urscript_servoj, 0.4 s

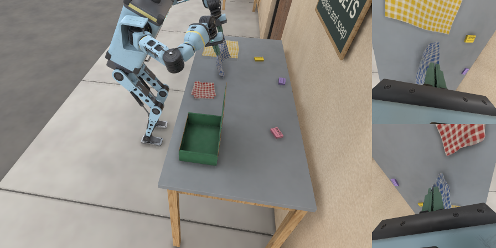R joints 113 45 -67 112 78 -93 -24, 537 -188 211, 35 13 -93, -94 7 -35, 2. L joints 133 24 -93 101 85 -82 -12, 546 56 212, 35 -7 -94, 94 2 35, 2. Torso joints 386. Base. Camera 554 -1558 973, -11 69 -71, 99 15 0
servoj([1.9716, 0.7923, -1.1780, 1.9595, 1.3533, -1.6238, -0.4117]) # right
rq_move(251) # right
servoj([2.3293, 0.4273, -1.6249, 1.7659, 1.4847, -1.4270, -0.2087]) # left
rq_move(250) # left
set_torso([0.386])
set_base([0.000, 0.000, 0.0000])

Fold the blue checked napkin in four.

servoj([1.9464, 0.8323, -1.2015, 2.0491, 1.3831, -1.6148, -0.3574]) # right
rq_move(255) # right
servoj([2.3007, 0.4493, -1.6275, 1.8558, 1.4941, -1.4311, -0.1466]) # left
rq_move(242) # left
